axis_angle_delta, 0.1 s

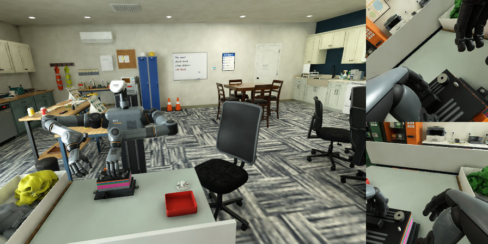R 557 -165 952, 2 53 -85, 99 -14 -7, 45, tips 17 16 123, 26 77 125, 6 77 125, -15 78 121. L 560 -29 922, 1 0 -100, -100 6 -1, 39, tips 17 -19 124, 26 -75 124, 6 -75 125, -15 -75 121. Base. Camera 1587 236 1491, -95 14 -28, 15 99 -4

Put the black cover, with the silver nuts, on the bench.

right position: 0.0 0.0 0.0; gripper: 4.5; thumb: 0.0 0.0 0.0; index: 0.0 0.0 0.0; middle: 0.0 0.0 -0.1; ring: 0.0 0.0 0.0
left position: 0.0 0.0 0.0; gripper: 3.3; thumb: 0.0 -0.6 0.0; index: 0.0 0.4 0.0; middle: 0.0 0.6 0.0; ring: 0.0 0.5 0.0
base: 0.0 0.0 0.0
